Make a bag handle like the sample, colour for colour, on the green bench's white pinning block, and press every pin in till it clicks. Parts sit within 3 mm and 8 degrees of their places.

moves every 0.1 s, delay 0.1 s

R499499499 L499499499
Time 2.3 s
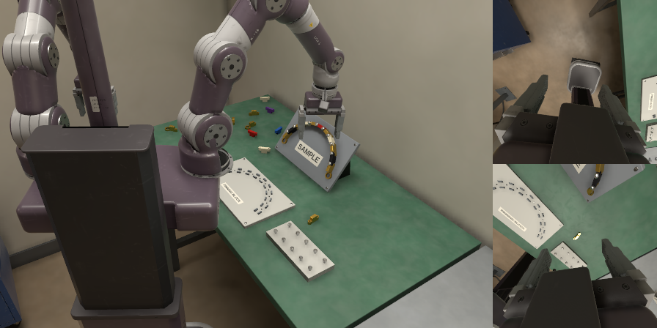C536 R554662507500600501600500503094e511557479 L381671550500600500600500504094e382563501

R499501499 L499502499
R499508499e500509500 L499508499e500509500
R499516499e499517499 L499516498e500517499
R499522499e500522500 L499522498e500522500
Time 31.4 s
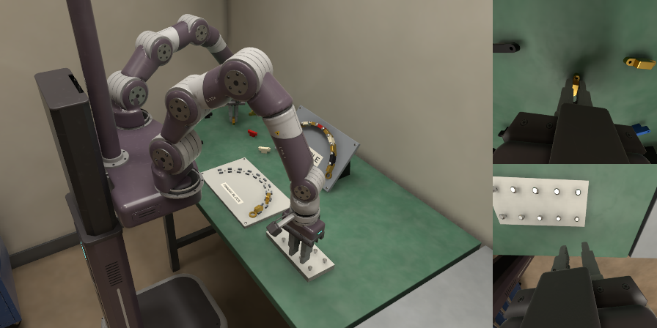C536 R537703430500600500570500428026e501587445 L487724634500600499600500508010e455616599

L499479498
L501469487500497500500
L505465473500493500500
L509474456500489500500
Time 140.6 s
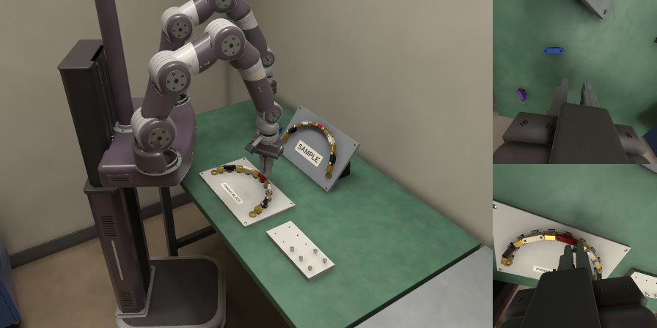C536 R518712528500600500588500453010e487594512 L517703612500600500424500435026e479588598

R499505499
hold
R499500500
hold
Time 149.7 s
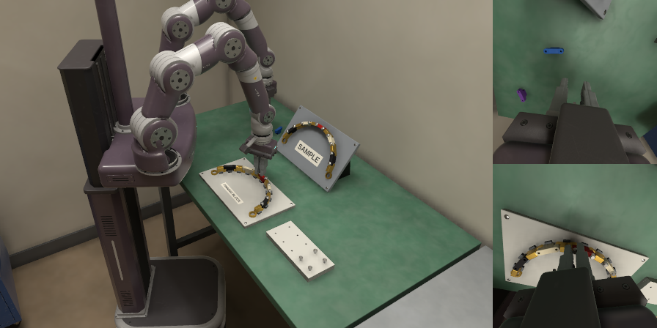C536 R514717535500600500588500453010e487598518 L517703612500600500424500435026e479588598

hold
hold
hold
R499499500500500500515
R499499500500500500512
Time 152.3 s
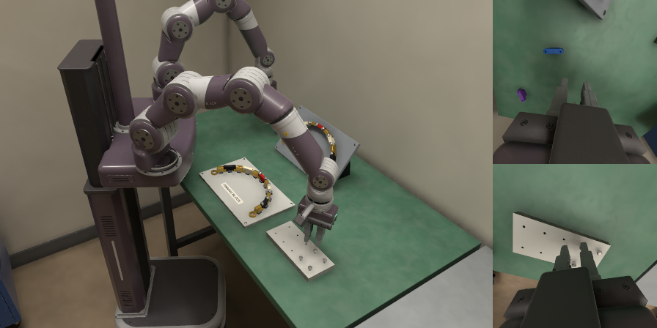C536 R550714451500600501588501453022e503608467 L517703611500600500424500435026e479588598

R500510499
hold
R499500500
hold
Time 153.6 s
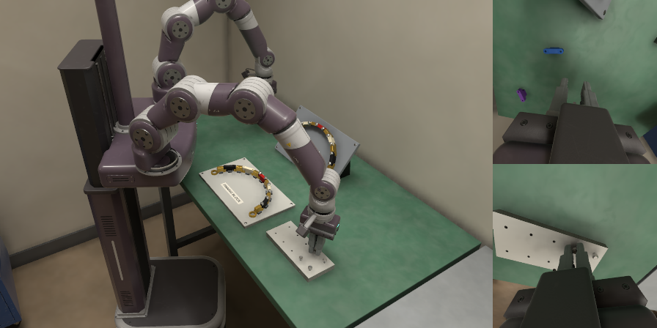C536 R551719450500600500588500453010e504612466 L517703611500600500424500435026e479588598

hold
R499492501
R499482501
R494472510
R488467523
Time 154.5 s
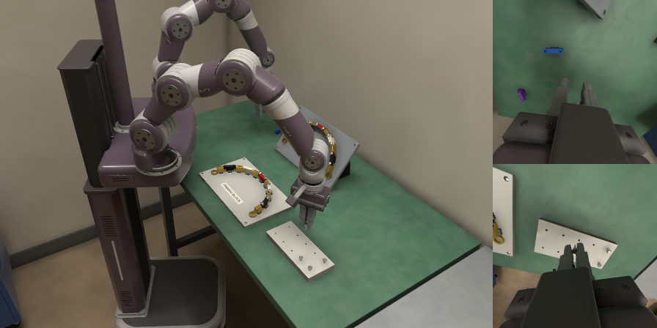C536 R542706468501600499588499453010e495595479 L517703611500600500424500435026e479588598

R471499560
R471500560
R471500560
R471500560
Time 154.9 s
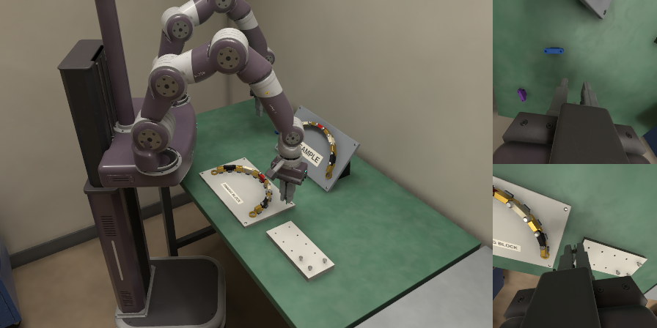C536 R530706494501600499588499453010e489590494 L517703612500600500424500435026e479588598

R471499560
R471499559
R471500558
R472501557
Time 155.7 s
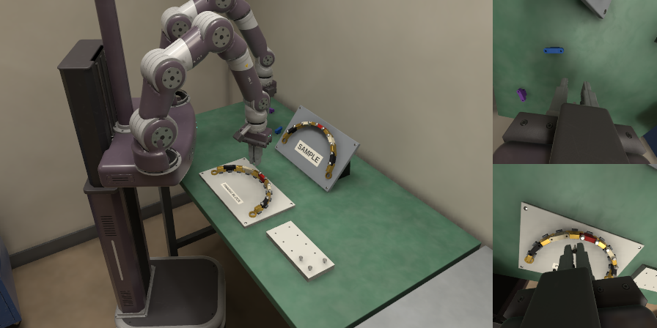C536 R508708539500600499588499453010e479591519 L517703612500600500424500435026e479588598

R498508502
hold
R499500499
hold
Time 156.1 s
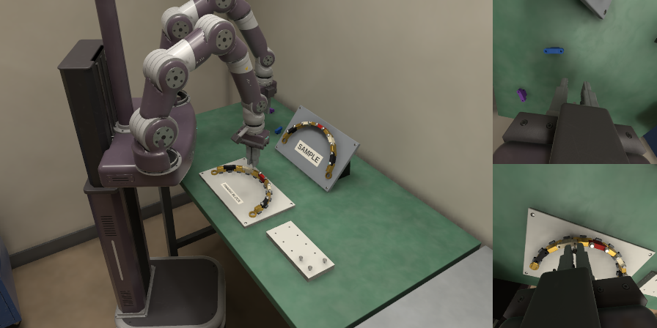C536 R507711541500600500588500453010e480593520 L517703612500600500424500435026e479588598

hold
R499501499
R499502499
R499504499
R499505500
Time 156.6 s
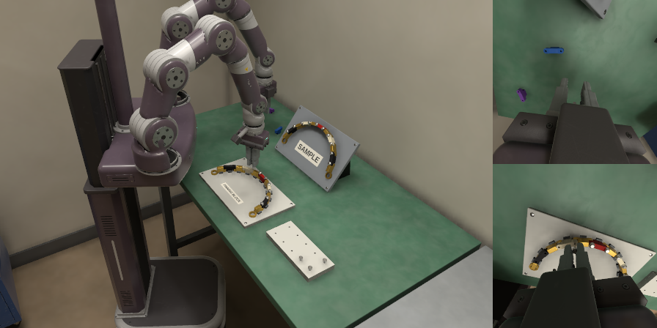C536 R507712541500600500588500453010e481594520 L517703612500600500424500435026e479588598

R499503500
R499501499
hold
hold
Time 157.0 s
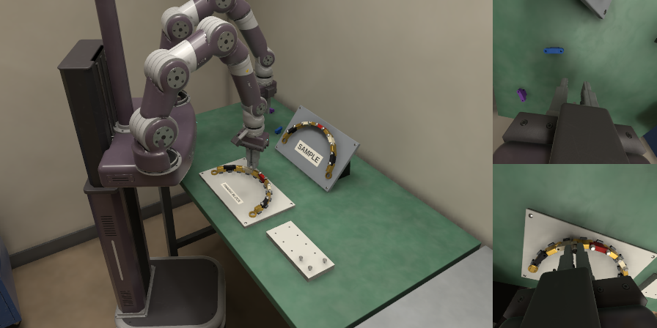C536 R507713541500600500588500453010e481594521 L517703612500600500424500435026e479588598

R499503499
R500506499
R500508499
R499508499
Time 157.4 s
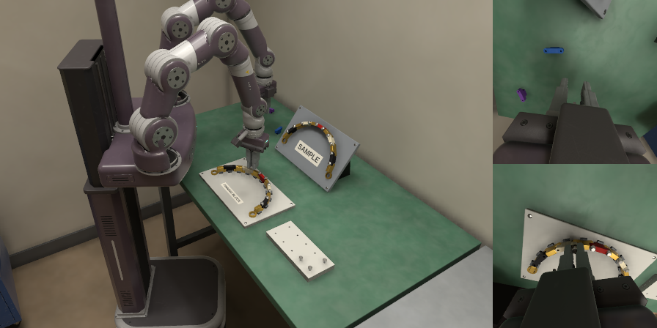C536 R507715541500600500588500453010e482596521 L517703612500600500424500435026e479588598

R499509499
R499510499
R499509499
hold
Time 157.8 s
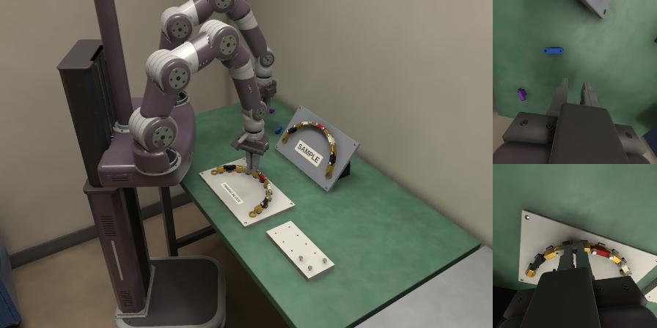C536 R507717541500600500588500453010e483597522 L517703612500600500424500435026e479588598

R499504499
R499501499
R499500499
hold
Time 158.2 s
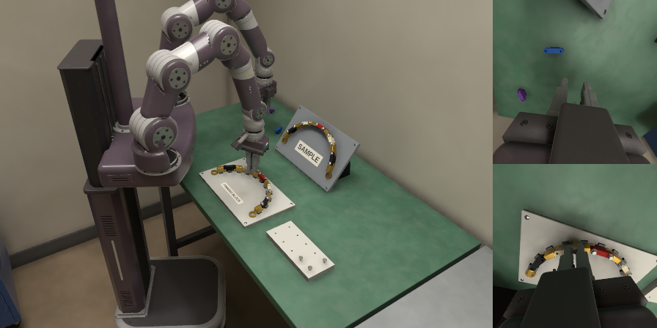C536 R507717541500600500588500453010e483597522 L517703612500600500424500435026e479588598

hold
R499500499500500499514
R499500499500500500512
hold
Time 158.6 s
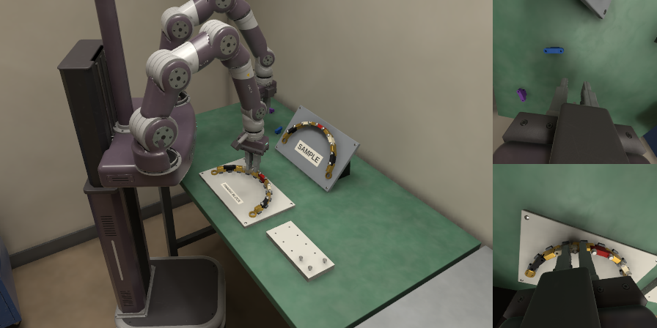C536 R507717541500600500588500453024e483597522 L517703612500600500424500435026e479588598

hold
R500499499
R500493498
R501487494
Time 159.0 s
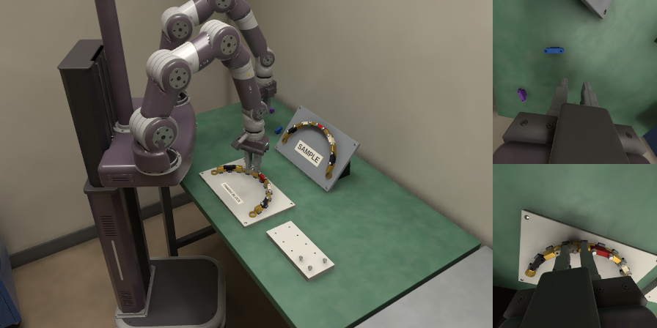C536 R507716541500600500588500453022e483596521 L517703612500600500424500435026e479588598

R505486479
R511488462
R516493448
R519497441
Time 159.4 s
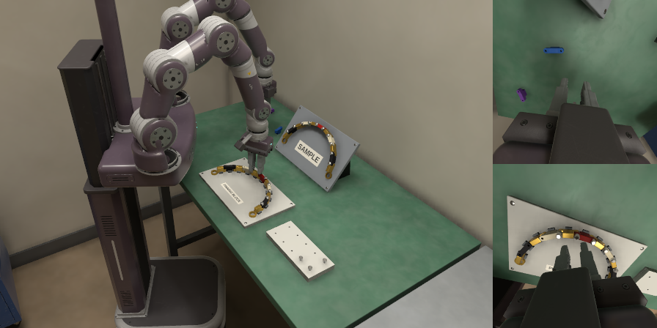C536 R511711529500600500588500453022e483593515 L517703612500600500424500435026e479588598

R519499438
R519500437
R519500437
R519499437
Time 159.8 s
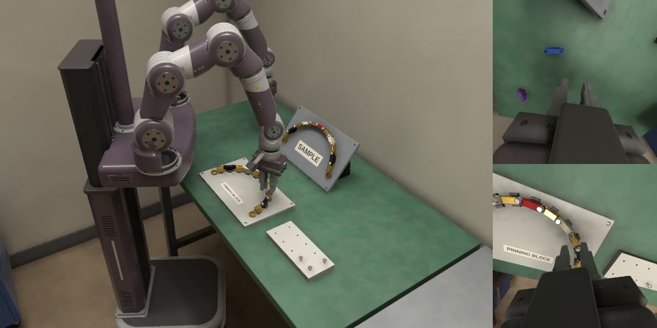C536 R520711503500600501588501453022e488592498 L517703612500600500424500435026e479588598

R519499437
R519500437
R519500437
R520500437
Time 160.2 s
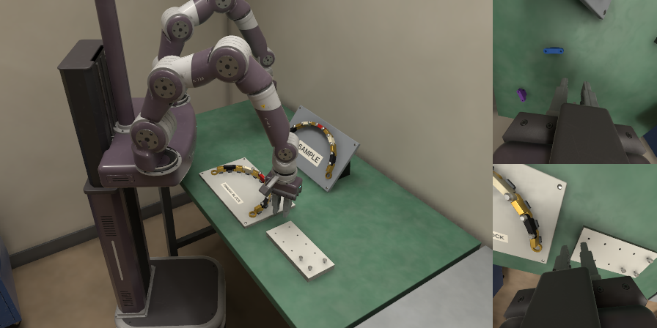C536 R531711472500600501588501453022e493595478 L517703612500600500424500435026e479588598

R520500438
R518503441
R514510452
R510516465
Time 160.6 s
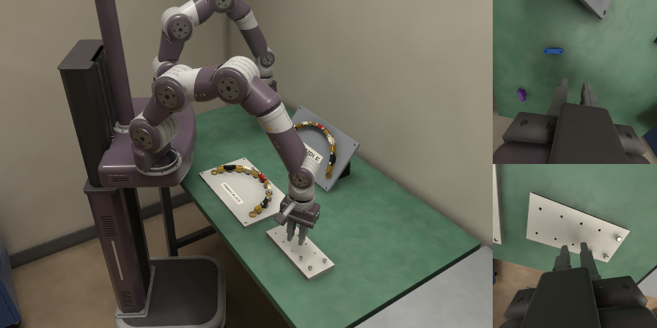C536 R539713448500600501588501453022e497603465 L517703611500600500424500435026e479588598

R505517482
R502514494
R500507500
hold
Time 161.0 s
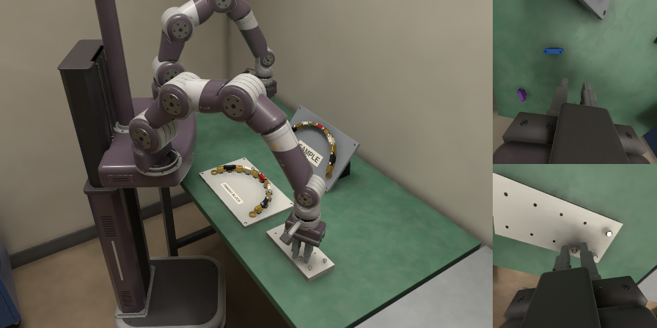C536 R541719443500600500588500453022e499608461 L517703611500600500424500435026e479588598

hold
hold
R499500500500500500478
hold
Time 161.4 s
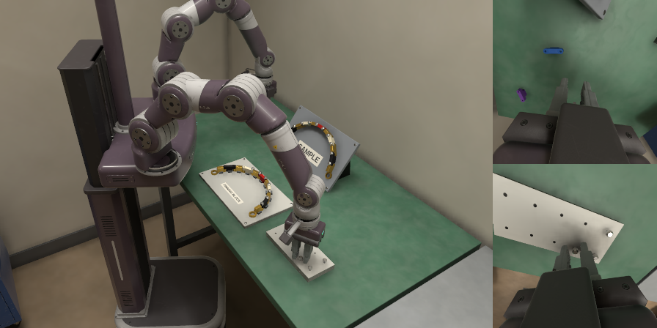C536 R540719443500600500588500453022e499608461 L517703611500600500424500435026e479588598

hold
hold
R499497500
R499490500
R499481502
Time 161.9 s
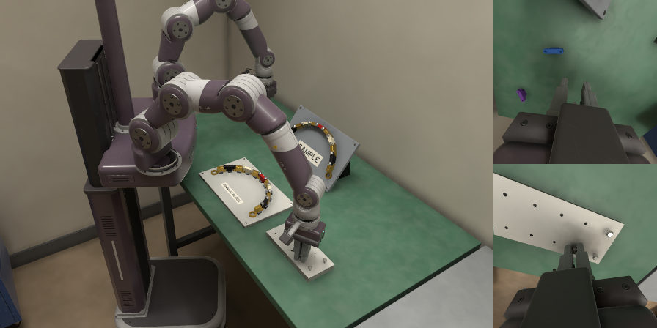C536 R540719443500600500588500453010e499608461 L517703611500600500424500435026e479588598

R495472511
R490469524
R484477540
R479488552
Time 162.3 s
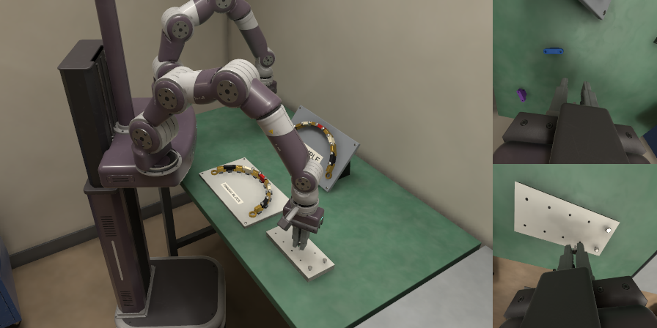C536 R539709448501600500588499453010e495599466 L517703611500600500424500435026e479588598

R476495558
R476498560
R476499560
R476500559
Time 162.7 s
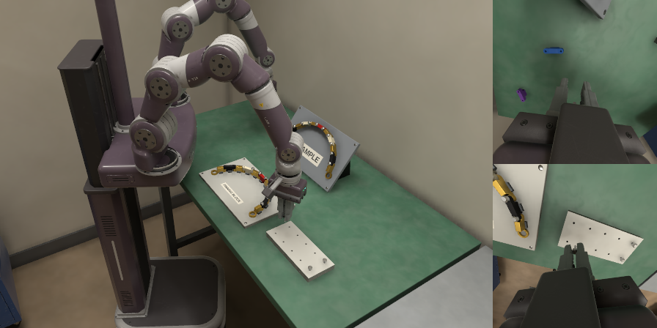C536 R529706472501600499588499453010e489591480 L517703612500600500424500435026e479588598

R476500559
R476500559
R475500559
R475500559
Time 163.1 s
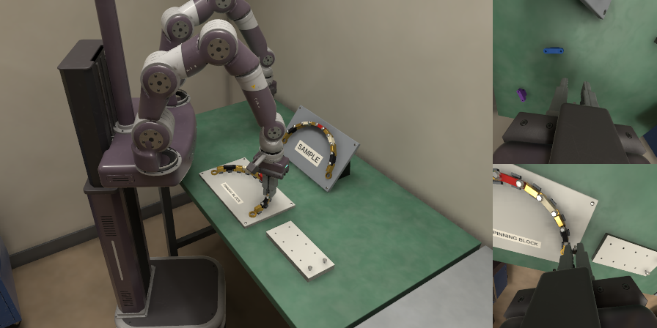C536 R519706498501600499588499453010e484588494 L517703612500600500424500435026e479588598

R476499559
R476500559
R477501558
R478502555
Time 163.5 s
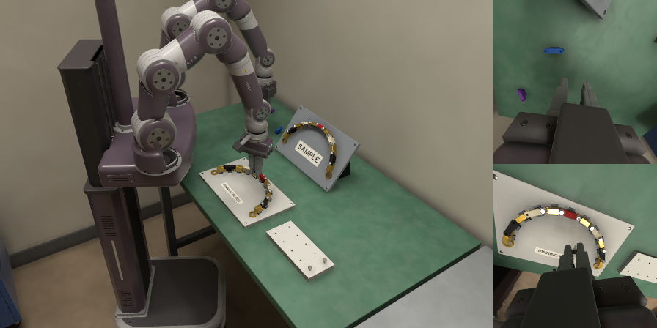C536 R508706523500600499588499453010e478587508 L517703612500600500424500435026e479588598

R481505545
R486509534
R492511519
R496511506501500500500
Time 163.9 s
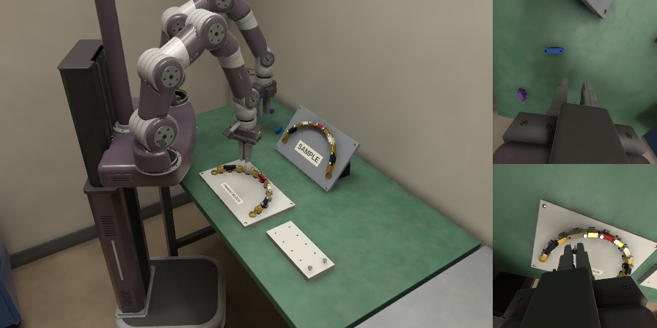C536 R500708543500600499588500453010e475590520 L517703612500600500424500435026e479588598

R498507501
hold
hold
hold
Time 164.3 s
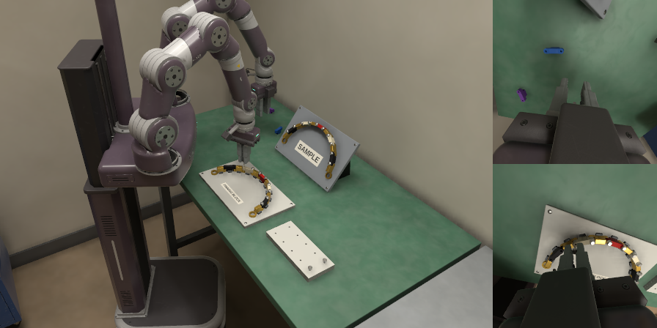C536 R499711545500600500588500453010e476592523 L517703612500600500424500435026e479588598

R500500499
R500502498
R500504498
R500505499
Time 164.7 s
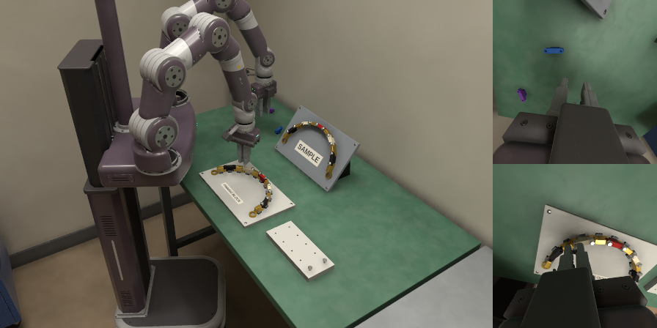C536 R500712545500600500588500453010e477593523 L517703612500600500424500435026e479588598

hold
hold
hold
R499503499
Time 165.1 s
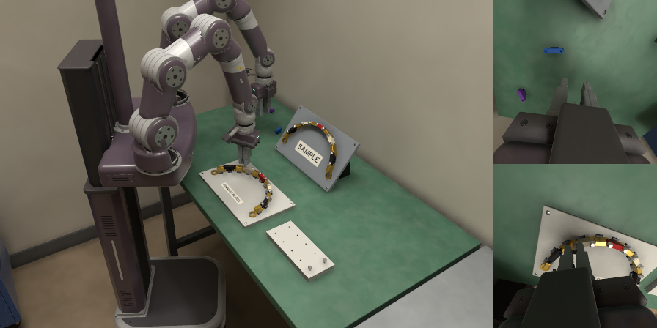C536 R500713545500600500588500453010e477594523 L517703612500600500424500435026e479588598

R499506499
R499508499
R499509499
R499508500
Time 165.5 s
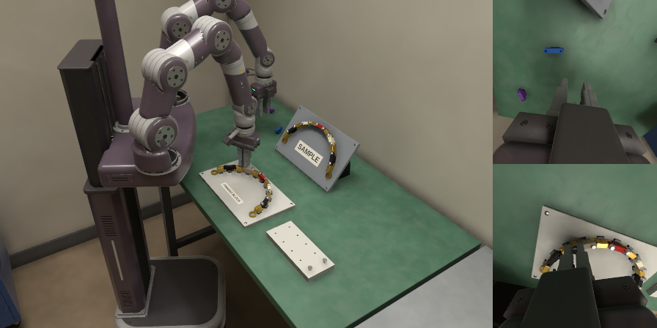C536 R500716545500600500588500453010e478595524 L517703612500600500424500435026e479588598

R499509499
R499509499
hold
R499503499
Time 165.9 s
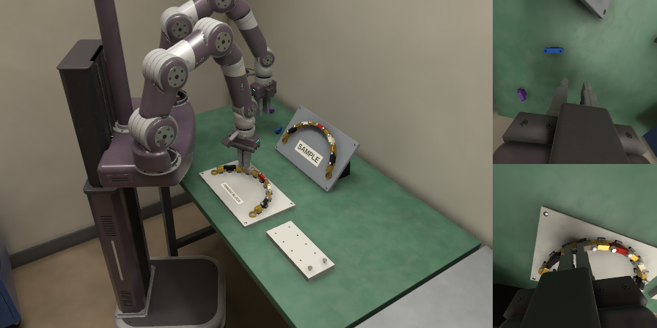C536 R500717545500600500588500453010e479596525 L517703612500600500424500435026e479588598

R499500499
hold
hold
hold
R499499500500500500515
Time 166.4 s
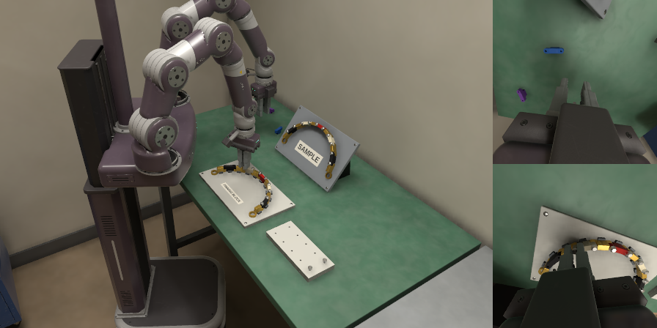C536 R500717545500600500588500453010e479596525 L517703612500600500424500435026e479588598

R499499500500500500512
R499500499
hold
R499496498
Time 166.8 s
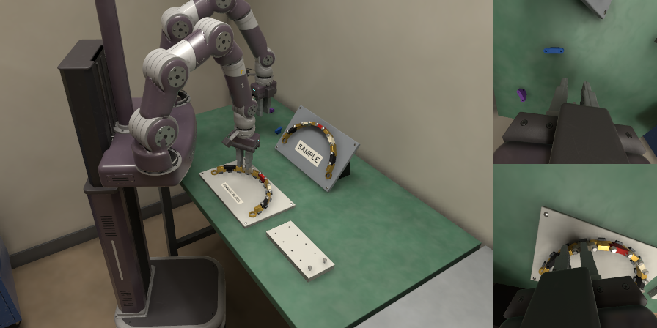C536 R500717545500600500588500453022e479596525 L517703612500600500424500435026e479588598

R500489497
R506486488
R514487473
R521491457
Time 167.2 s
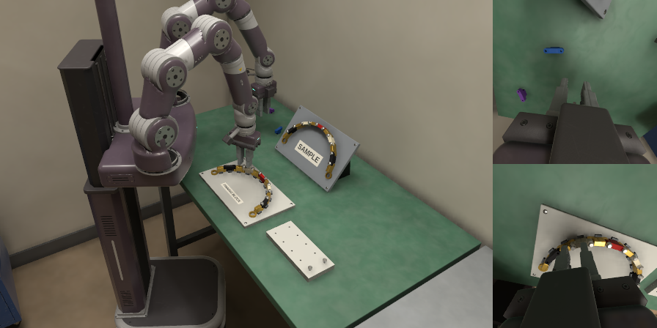C536 R501713543500600500588500453022e478593522 L517703612500600500424500435026e479588598

R527495447
R529498442
R529499441
R529500441
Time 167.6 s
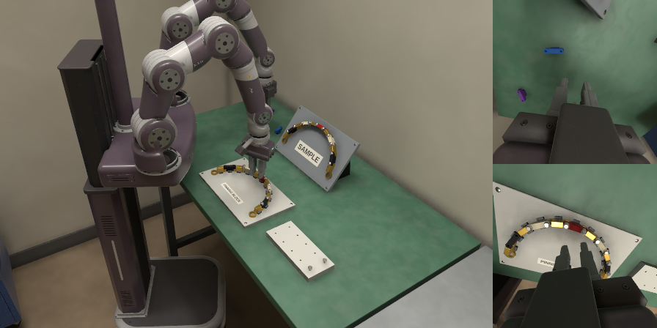C536 R514711519499600501588501453022e486592504 L517703612500600500424500435026e479588598

R529500441
R530499441
R530499441
R530500441
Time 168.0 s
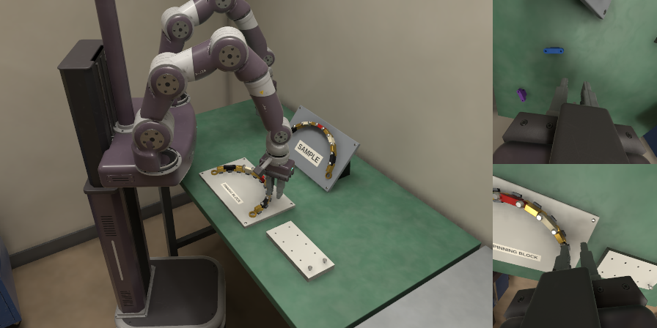C536 R526711497499600501588501453022e491593493 L517703612500600500424500435026e479588598

R530500440
R530500440
R530499441
R530500442
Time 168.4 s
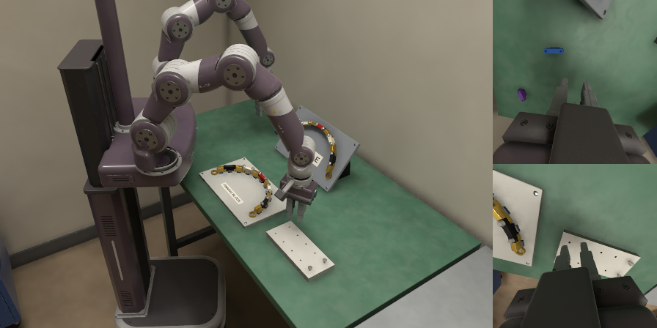C536 R542711468500600501588501453022e499601475 L517703612500600500424500435026e479588598

R530501443
R526506450
R519513461
R512516475
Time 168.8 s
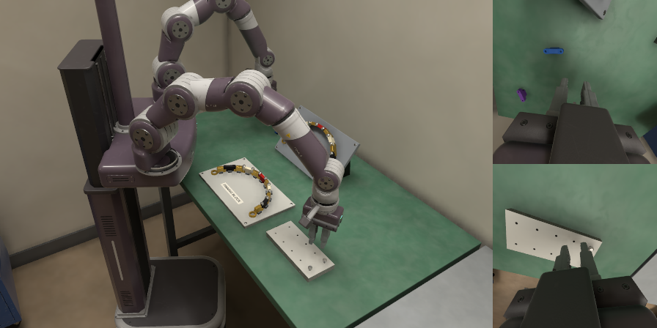C536 R554713445500600501588501453022e504613463 L517703611500600500424500435026e479588598

R505516489
R501511498
hold
hold
